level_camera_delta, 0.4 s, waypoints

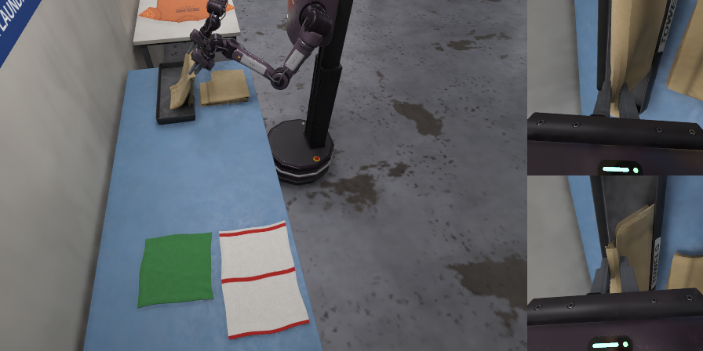R -403 913 1545, -68 73 -12, 71 69 13, 13. L -368 913 1356, -68 73 -12, 71 69 13, 10. Base. Camera 1105, 0 80 60, 100 0 0

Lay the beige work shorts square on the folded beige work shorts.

R638580525495500528491 L637579524494500528495
